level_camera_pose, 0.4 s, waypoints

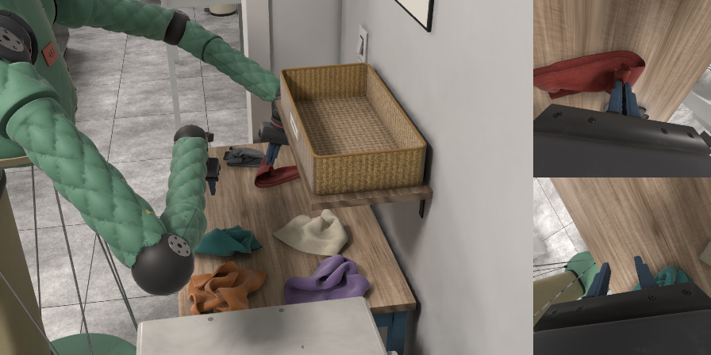R -207 970 1546, 4 93 38, 99 1 -13, 43. L -24 1024 1791, -29 95 -5, -94 -30 -14, 3. Base. Camera 1871, -2 52 86, 100 3 0
R448743636504593538599501487043 L494756698471595495406470486003 B500500500

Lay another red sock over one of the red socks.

L499760699458590489413457477000
